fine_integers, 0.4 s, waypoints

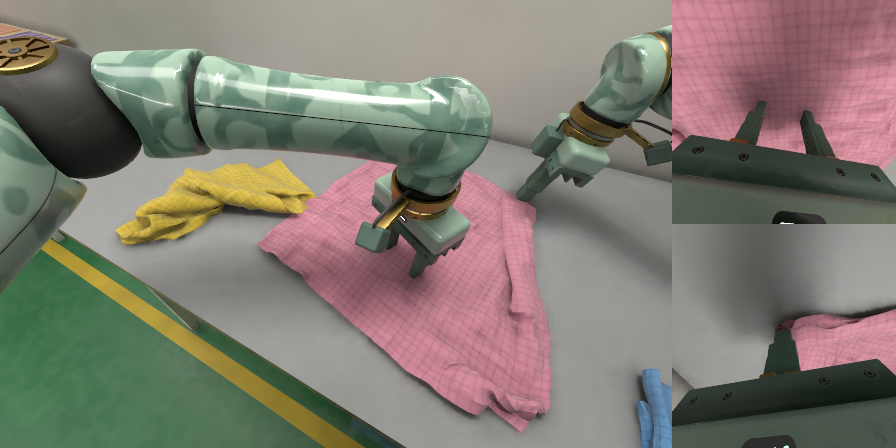R 630 -333 167, 7 14 -99, -95 32 -2, 0. L 503 -99 159, 8 -4 -100, 85 53 4, 47. Base. Head 0 48. Camera 268 0 488, 67 0 -74, 0 -100 0
62983,-33283,16660,-17473,24349,1111,0,50308,-9892,15901,14806,26692,2,4681,0,0,0,13,8377

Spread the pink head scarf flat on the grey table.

62997,-33291,16349,-17477,24349,1114,4,50365,-9813,15733,14820,26679,63,4705,4,-20,4,15,8371
